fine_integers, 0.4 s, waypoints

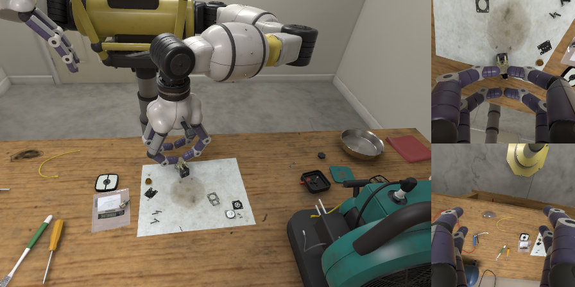R 549 -238 1170, 0 0 -100, -21 98 0, 202, tips 29 -117 235, 29 116 235, -29 116 235, -29 -116 235. L 714 185 946, -2 -1 -100, 37 -93 0, 14, tips 29 20 210, 29 -20 211, -29 -14 208, -29 14 208. Camera 1317 226 1561, -73 10 -68, 8 100 5
54903,-23831,117014,-3354,31231,7,20170,2947,-11659,23465,2948,11637,23472,-2948,11637,23472,-2948,-11636,23472,71387,18484,94607,30772,5980,-400,1431,2949,2034,21042,2948,-1957,21060,-2948,-1395,20802,-2948,1407,20791

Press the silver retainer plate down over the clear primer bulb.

54912,-23828,117011,-3355,31233,5,20170,2947,-11659,23465,2948,11634,23473,-2948,11634,23473,-2948,-11634,23473,71386,18470,94577,30777,5969,-418,2751,2949,2621,21038,2948,-2647,21066,-2948,-2595,21002,-2948,2622,21021
